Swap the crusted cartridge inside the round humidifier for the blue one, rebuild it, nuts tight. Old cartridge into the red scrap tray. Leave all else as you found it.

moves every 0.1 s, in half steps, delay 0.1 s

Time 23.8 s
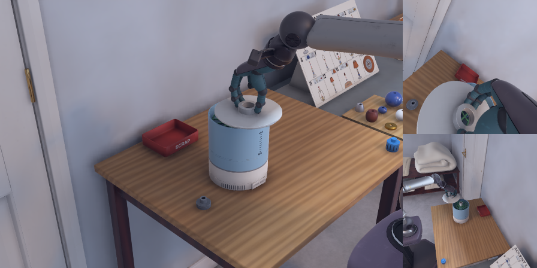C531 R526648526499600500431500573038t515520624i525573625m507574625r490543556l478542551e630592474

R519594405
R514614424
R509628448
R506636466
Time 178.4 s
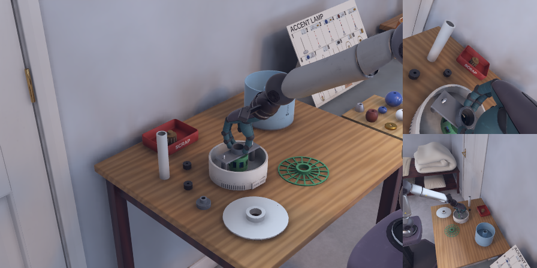C531 R521691555499600503429498570032t516524624i524571625m506571625r490543556l478541551e600593488

Ri500502500
R502498501t500495500i500504500m500504500r500499502l500499501
R502488501r500499504l500499503
R498474499t500503500i499496500m500496500r500498510l501498509
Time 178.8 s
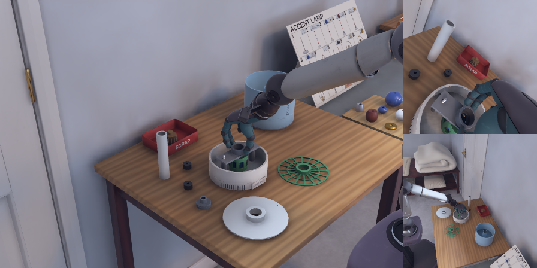C531 R521691555499600503429498570043t515518624i524576625m506576625r490542558l478541552e600593488

R480462490t500507500i499496500m500497500r500499508l501499507
R458460480t500504500m500497500
R426472463498502499500t500505500i500498500m500498500r500500501l500500501
R402490454t501512498i500494499m500494499r500500498l500500498
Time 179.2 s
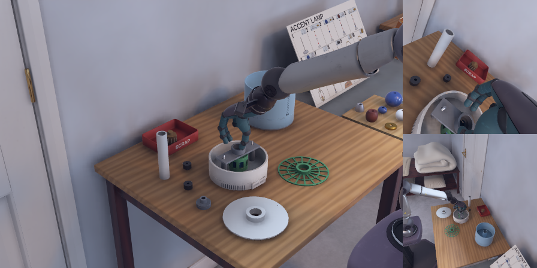C531 R516685553499600502429498570033t515524624i523572625m506572625r490541565l479539559e600593487

R386512446498504499500t500502500i500499500m500499500r500500501l500500501
R382532445t499496501
R389550447498504499500t499492501m500502501
R402562454
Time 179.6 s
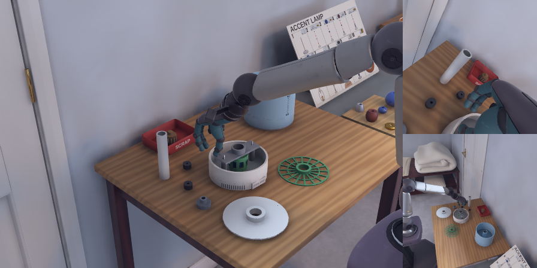C531 R497689545500600501430499572031t515525624i524571625m506571625r490541566l479539560e587596487

R427568466
R452566475
R475554486499502502500
R489540494
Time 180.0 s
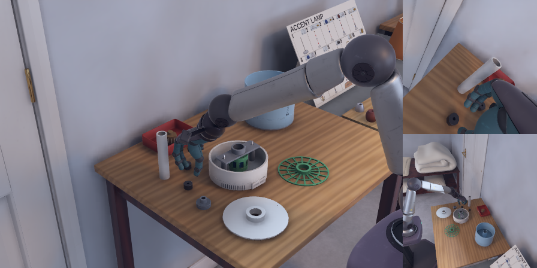C531 R487700540501600501431500572033t515523624i524571625m506571625r490541566l479539560e575602486

hold
hold
R503502499
hold
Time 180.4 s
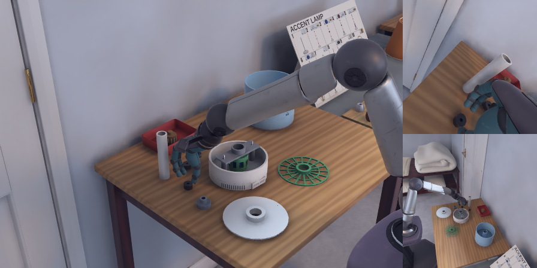C531 R487703540500600500431500573033t515523624i524571625m506571625r490541566l479539560e573603486

hold
R502506501
R502516501
R502524501t501506499i500498500m500497499r500500499l500500499
R502528501t500505500i500496500m500495500
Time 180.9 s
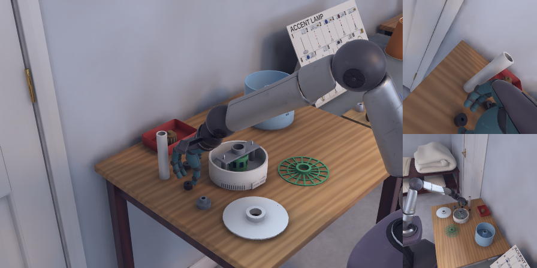C531 R487705540500600500431500573032t515524624i523571625m506570625r490541566l479539560e572603486

R502526501m500495500
R504520501t500502500i500496500m500496500
Rt500503500i500496500m500495500r500500501l500500501
R503504499i500496500m500495500
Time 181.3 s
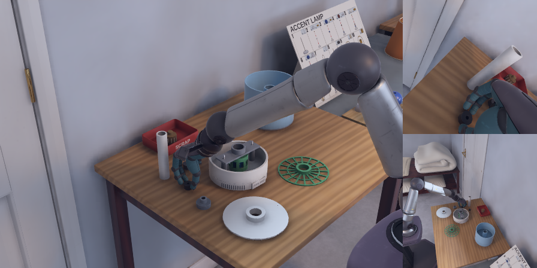C531 R487708540500600500431500573021t515528624i524565625m506564625r490541566l478539559e570605486

Rt500503500i500496500m500495500
Rt500498500i500496500m500501500
Ri500496500
Rt500501500i500501500m500498499
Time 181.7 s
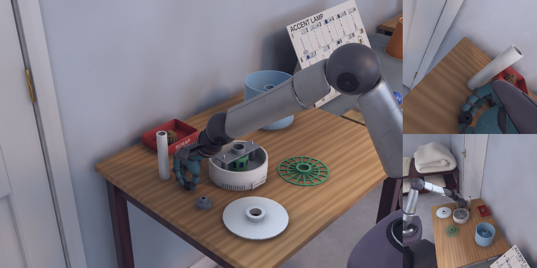C531 R487709540500600500431500573020t515527624i524561625m506564626r490541566l478539560e570605486

Rt501510498i499497499m500494498r500500498l501500499
Rt501518496i499494498m499490497r500500497l501500497
R502492501500496500500t502522493i499491497m499489496
R502482501500488500500m499489495r500500497l501500497
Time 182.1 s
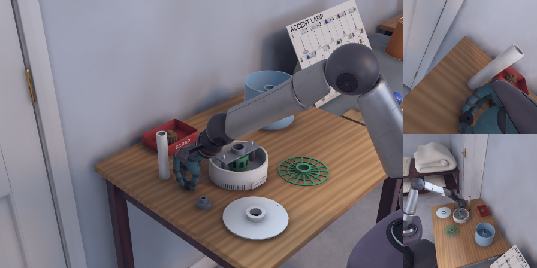C531 R487709540500600500431500573015t516530624i523560625m506562625r490541564l479539558e570605486

R504472501498470499500t501520493i499491497m500487495r500500497
R507464503498446499500r500500497l500500498e556480573
R511458504498426499500i498491497r500500497l500500498e571482595
R515454506499414502500e578490604
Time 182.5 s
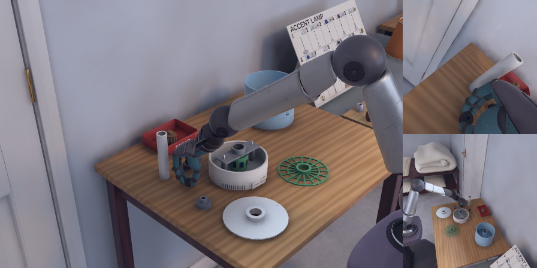C531 R487705540501600500420501560015t516531624i524560625m507562626r490540561l479539555e574603491

R518452505499410502500r500501497l500501498e580500612
R519450505499404502500e577512617
R525446507499392502500e573524622
R532444510499382504500r499501498l500501498
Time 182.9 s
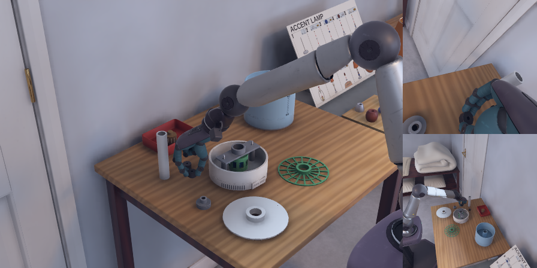C531 R490698541502600501400502507015t516531624i523560625m507562626r490541558l479540553e589603512

R540444513499376504500
R544448514497374503500
R547452516497372503500
R549458517497372501500
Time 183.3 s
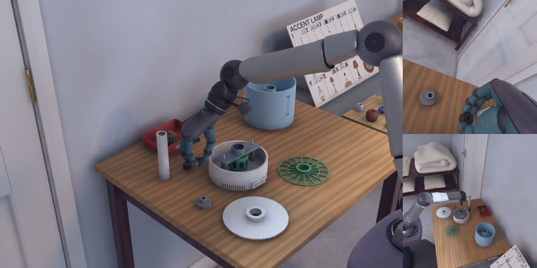C531 R495690542501600501413501451015t516531624i523560625m507562626r490542556l478541551e594608525

R554462516497372501500
R556466517498374499500
R556470517499376497500
R554474516499382497500
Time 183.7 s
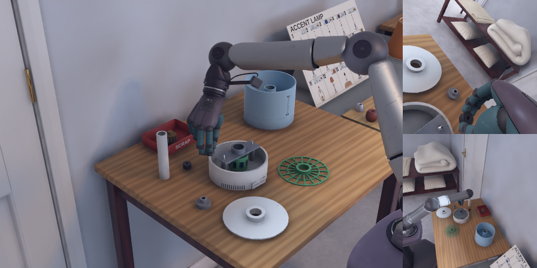C531 R503684545499600501464500407015t516531624i523560625m507562626r490542556l478541551e591618536

R548480514500396496500
R540486509500414496500
R529494507500438496500
R520500503499460497500
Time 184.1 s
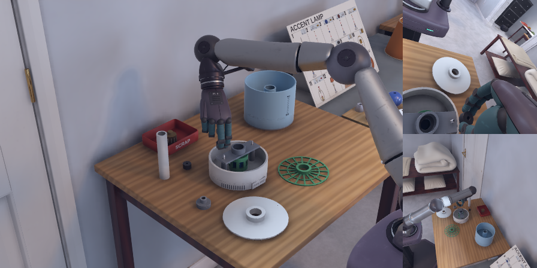C531 R510681547499600500518500402015t516531624i523560625m507562626r490542556l478541551e583625539

R510502502499478497500
hold
hold
hold
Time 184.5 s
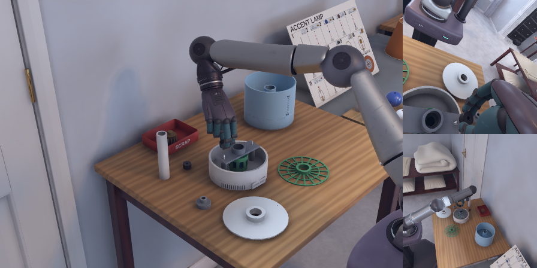C531 R512681547500600500531500405015t516531624i523560625m507562626r490542556l478541551e580627539

Rt500520493i499492497m499487493r500501499
R502500501499500502500
R504500501498500506500
R504504501
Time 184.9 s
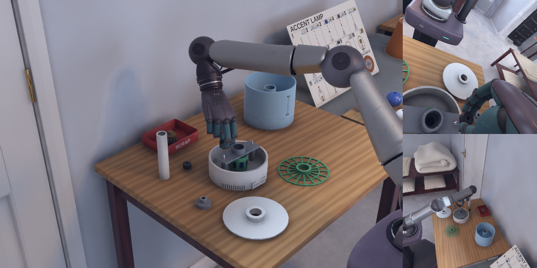C531 R511682547499600499531499405015t515530624i524559625m507561625r490543556l478541551e580627539

R504506501
R503510499
R503512499
R503512499
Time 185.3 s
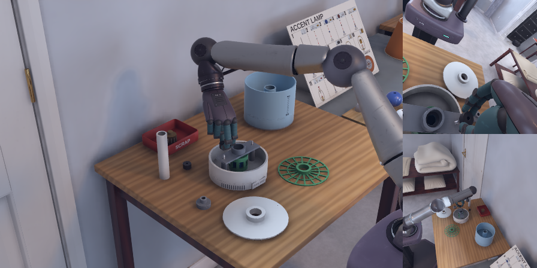C531 R512683548498600499532499405015t515530624i524559625m507561625r490543556l478541551e581627540

R502512501
R502512501499500502500
R502512501
R503512499
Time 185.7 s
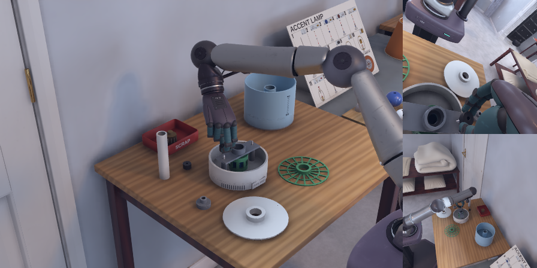C531 R511685548497600498531499405015t515530624i524559625m507561625r490543556l478541551e581628540

R503510499
R503510499
R503510499
R503508499
